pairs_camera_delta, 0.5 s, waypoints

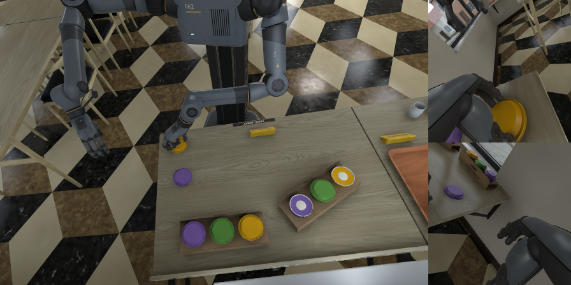R -459 0 941, 12 54 83, 42 73 -53, 88, tips 17 -6 124, 28 99 124, 6 99 125, -17 99 121. L -169 0 1048, 9 55 83, 90 -41 17, 58, tips 17 -9 124, 27 -84 125, 6 -84 125, -13 -41 61. Base. Camera 881, -11 -54 -83

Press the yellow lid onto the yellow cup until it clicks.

R: position x=+0 y=+0 z=+0 rotation rx=+0.1 ry=-0.2 rz=+0.2 grip=-1 thumb thumb_x=+0 thumb_y=+0 thumb_z=+0 index index_x=+0 index_y=+0 index_z=+0 middle middle_x=+0 middle_y=+0 middle_z=+1 ring ring_x=+0 ring_y=+0 ring_z=+0 | L: position x=+63 y=-13 z=-66 rotation rx=+0.1 ry=-0.3 rz=-0.2 grip=-14 thumb thumb_x=+1 thumb_y=-6 thumb_z=+0 index index_x=+0 index_y=+3 index_z=+0 middle middle_x=+0 middle_y=+4 middle_z=+0 ring ring_x=+0 ring_y=+0 ring_z=+0
